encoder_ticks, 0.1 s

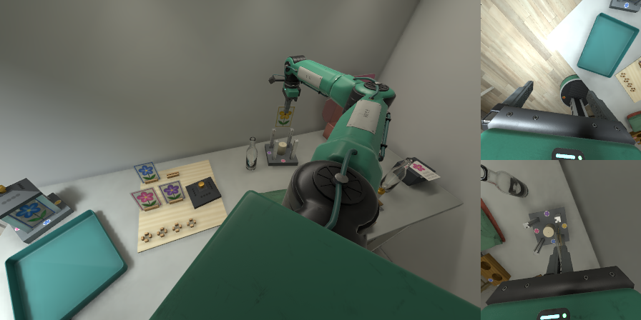R joints 92 95 -92 61 -90 89 -69, 349 -879 271, 0 0 -100, 57 -82 0, 3. L joints 125 56 -111 92 109 -98 34, 591 382 463, 0 0 -100, 0 -100 0, 110. Torso joints 725. Base. Head -57 44. Camera 99 -70 720, 39 -60 -70, -84 -55 0
3095,3134,998,2740,1025,3063,1261,3,3465,2683,786,3090,3289,936,2430,110,725,0,0,2048,1401,2553

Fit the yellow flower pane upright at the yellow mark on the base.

3094,3135,998,2740,1025,3062,1260,0,3465,2683,786,3090,3289,936,2430,110,725,0,0,2048,1401,2553
